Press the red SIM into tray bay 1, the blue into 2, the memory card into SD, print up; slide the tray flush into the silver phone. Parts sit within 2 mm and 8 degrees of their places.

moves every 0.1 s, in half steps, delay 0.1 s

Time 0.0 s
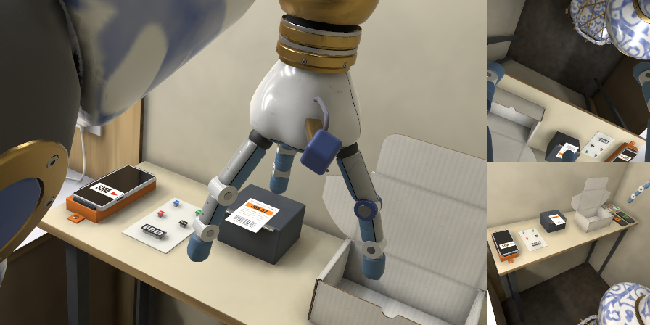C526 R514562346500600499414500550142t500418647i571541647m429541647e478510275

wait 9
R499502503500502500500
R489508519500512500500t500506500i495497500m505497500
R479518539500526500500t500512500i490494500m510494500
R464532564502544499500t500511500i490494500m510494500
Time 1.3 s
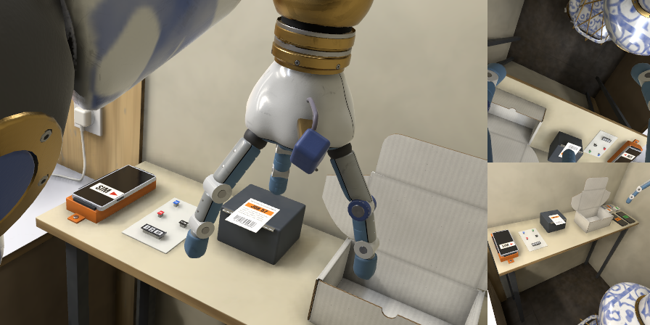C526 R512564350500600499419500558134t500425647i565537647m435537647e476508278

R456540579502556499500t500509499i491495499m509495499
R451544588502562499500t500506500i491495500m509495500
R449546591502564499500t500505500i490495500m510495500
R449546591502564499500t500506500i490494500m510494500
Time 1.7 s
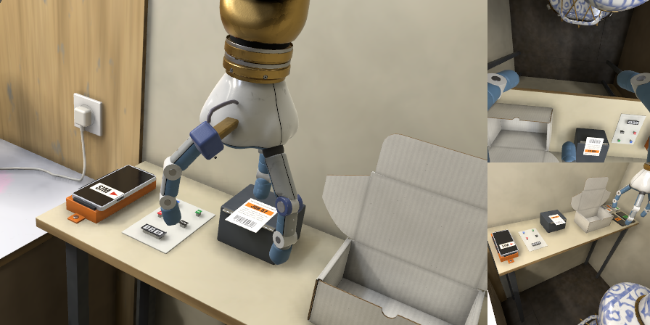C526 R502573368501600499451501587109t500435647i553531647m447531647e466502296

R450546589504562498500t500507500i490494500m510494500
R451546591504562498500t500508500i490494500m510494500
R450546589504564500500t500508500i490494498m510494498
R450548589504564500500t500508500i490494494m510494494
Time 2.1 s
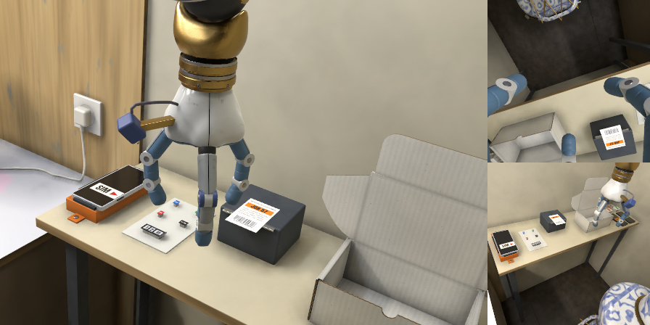C526 R491583386502600499495501600084t500445647i541523646m459523646e455501316

R448548590502562499500t500508500i490494490m510494490e444522596
R449548591502562499500t500508500i489494488m511494488e441530598
R449550591504564498500t500511495i490494492m510494492e444538591
R451550588504564500500t500512490i491495496m509495496e451544586
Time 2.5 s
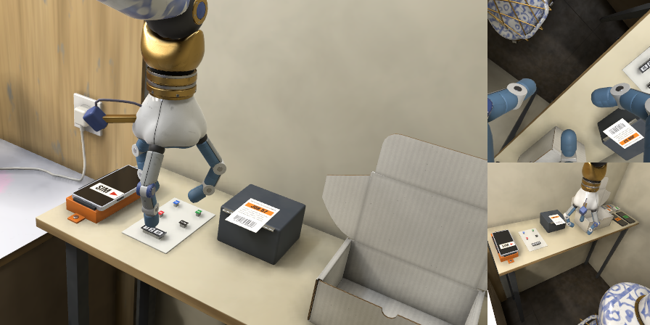C526 R481594405503600498541501591054t500456646i527515634m473515634e443508337

R451552586504562500500t500511488i492495499m508495499
R451556586504562498500t500512491i495497499m505497499
R452556581504560498500t500509495i495497499m505497499
R462550565503550501500t500507498i495497500m505497500
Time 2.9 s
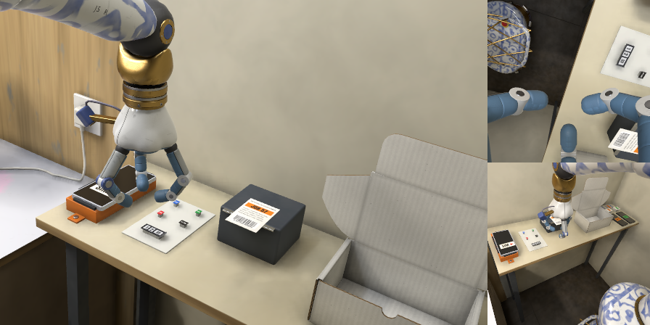C526 R471605422504600498577499564032t500472633i519511633m481511633e434519354

R476540543503536501500t500505499m504498500
R488522521503520501500t500505500
Rt500506500
Rt500505500
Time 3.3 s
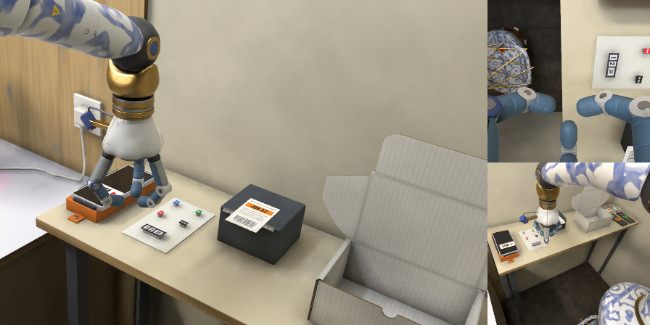C526 R468611428503600498587498550022t500478632i515509633m485509632e432525359

R500500500t500499500
Rt500502498i495497497m505497497
Rt500501500i499499499m501499499 B505502500
Rt500505498i495497497m505497497 B514506500
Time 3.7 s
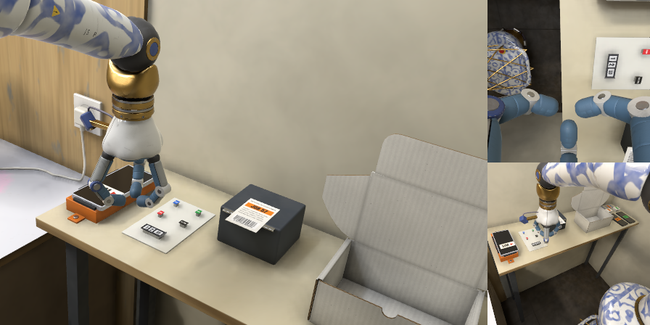C526 R468611428503600498587498550016t500481631i513507631m487507631e432525360

Rt500502501i503502501m498501501 B525510500
Rm497502502 B533513500
Ri503502502 B537515500
B539516501
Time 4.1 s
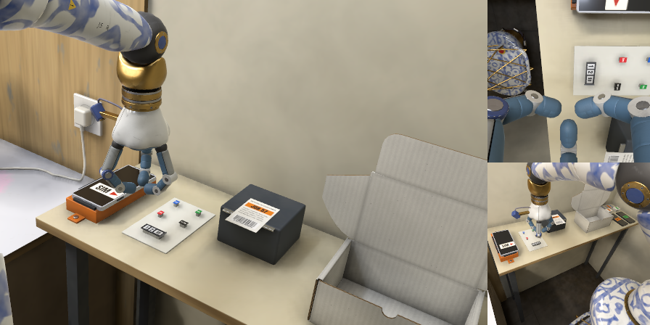C526 R470611442503600498587498550018t500483632i515508632m485508632e434525373

B538516501
B534514500
B527511500
B517507500
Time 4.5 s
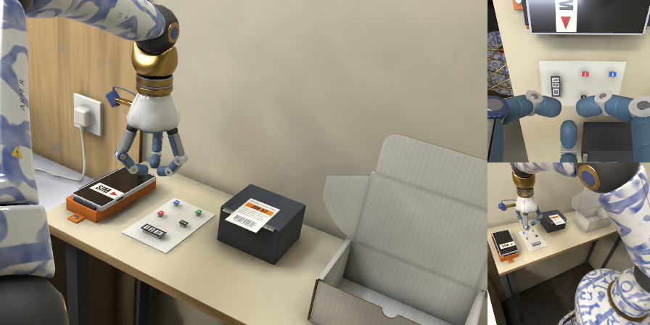C526 R472611458503600498586499550019t500483632i515509633m485509633e436525389

B507503500
hold
hold
hold
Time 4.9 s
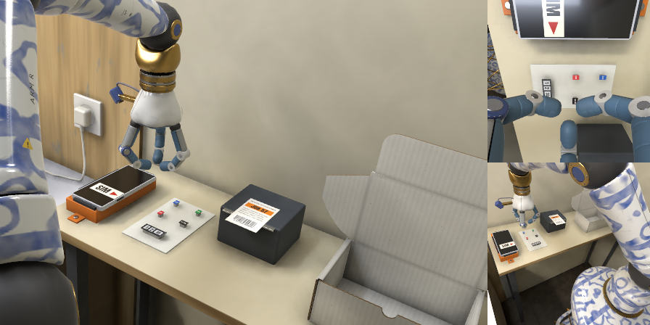C526 R472611460503600498586498550019t500483632i515509633m485509633e436525391

R500500500
hold
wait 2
R504512500
R510526502
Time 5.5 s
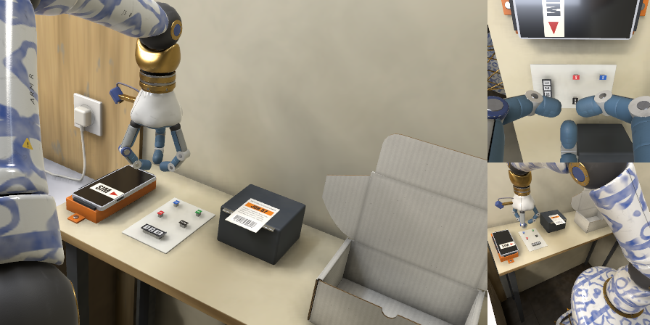C526 R472611460503600498586498550019t500483632i515509633m485509633e436525391

R514544502
R515556504
R515562504
R514560502
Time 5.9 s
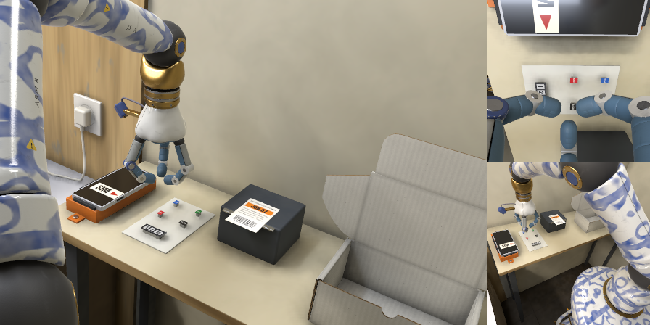C526 R475621460503600498586499550019t500483632i515509633m485509633e437529396

R509550500
R504536500
R503520501
hold
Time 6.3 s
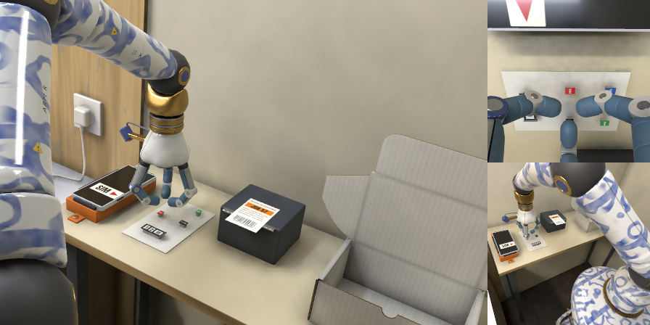C526 R476631460503600498586499550019t500483632i515509633m485509633e438532399

R500498500
hold
R500498500500502500500
hold
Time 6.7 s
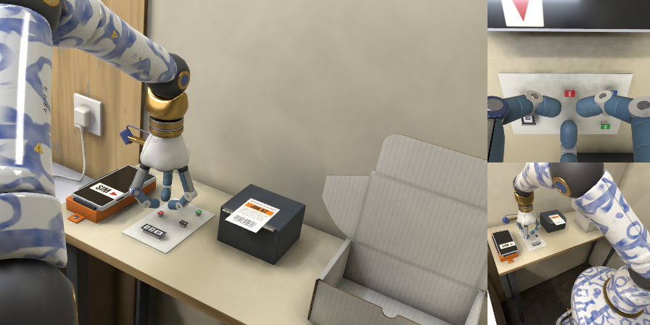C526 R476631461503600498587498550019t500483632i515509633m485509633e438532398

R502506499
R502518499
R503524501500502500500
R501522502
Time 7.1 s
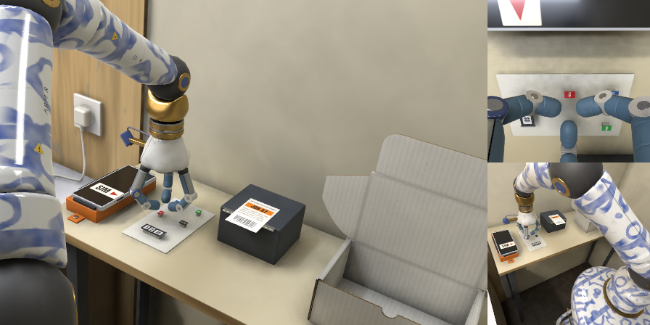C526 R477633461503600498587498549019t500483632i515509633m485509633e438534400

R500516500
R500512500
R500508500
hold
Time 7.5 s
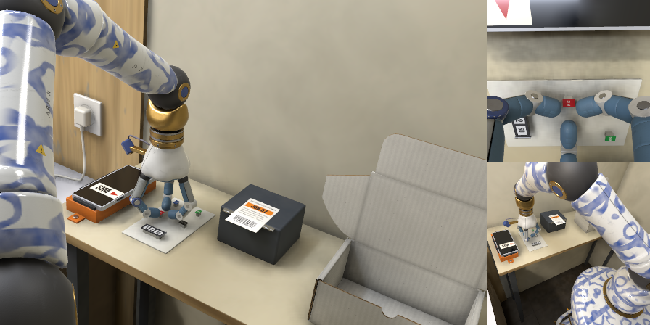C526 R477637461503600498587499549019t500483632i515509633m485509633e438535401

hold
hold
R498498501
hold
hold
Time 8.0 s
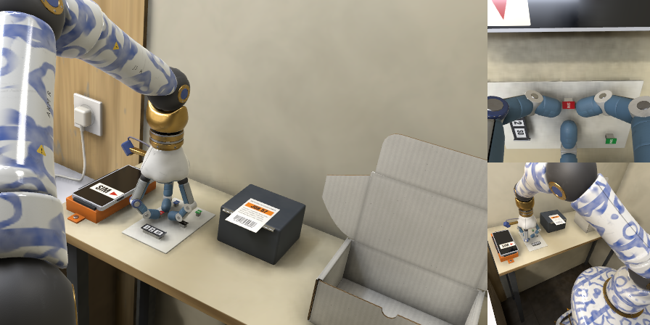C526 R477637461503600498587498549019t500483632i515509633m485509633e438535401

hold
Rt500501500m501500500
Ri498499499m502499499
Rt500502500i498499500m502499500
Ri498499499m501499499
hold
hold
Ri499499500m501499500
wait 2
Rm500500501
Rt500501500i499500500m501500500
Ri500500501m501500501
Ri499500500m501499500
Ri500500501m500500501
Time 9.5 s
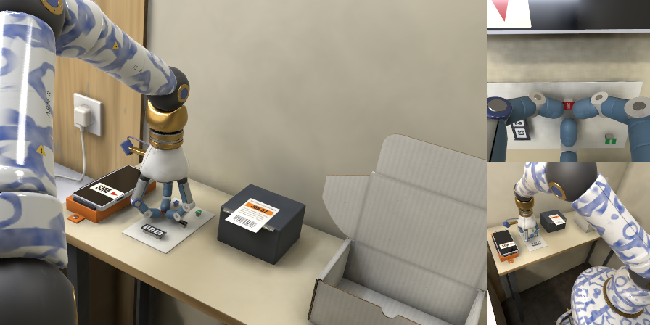C526 R477637461503600498587498549012t500486632i512507632m488507632e438535401

hold
hold
hold
hold
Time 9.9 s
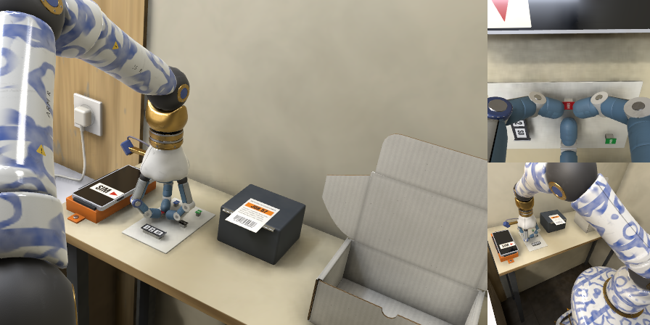C526 R477637461503600498587498549012t500486632i512507633m488507633e438535401

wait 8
R502498499
hold
R502496499
R500494500e493502499
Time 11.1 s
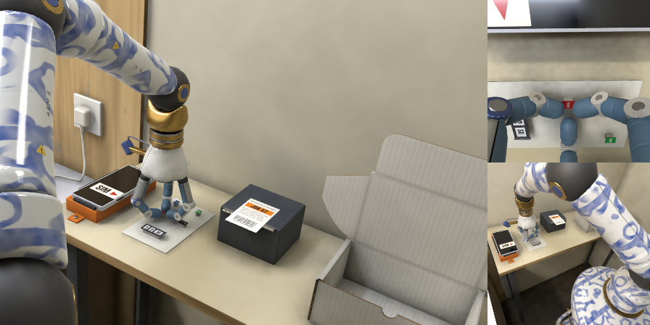C526 R477637461503600498587498549012t500486632i512507633m488507633e438535401

R499492498
R495488489
R492484475
R485484456
